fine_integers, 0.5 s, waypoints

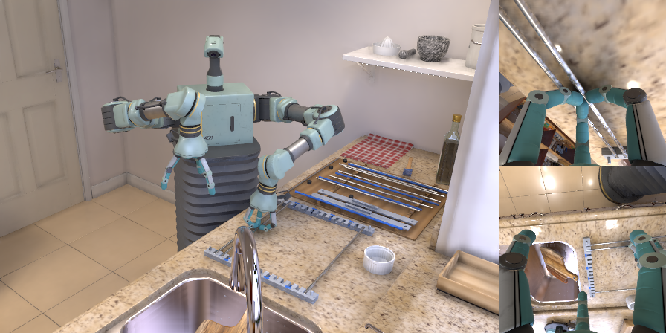R 548 -177 491, 0 1 -100, -5 100 1, 142, tips 0 -82 147, 71 41 147, -71 41 147. L 482 49 261, -12 -13 -98, 75 64 -18, 3, tips 0 14 133, 6 -5 133, -6 -4 133. Base. Camera 1805 -366 1128, -87 25 -42, 27 96 2
54822,-17739,49098,-787,31403,87,14210,0,-8183,14668,7072,4082,14673,-7071,4081,14674,48216,4949,26110,-12906,-27929,2625,350,0,1421,13256,599,-454,13260,-607,-443,13293,0,0,0

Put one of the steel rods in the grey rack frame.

54808,-17721,49107,-788,31404,95,14210,0,-8180,14669,7067,4080,14675,-7068,4079,14675,48210,4920,26088,-12902,-27924,2629,2240,0,2029,13300,1612,-961,13239,-1604,-948,13279,-4,22,4
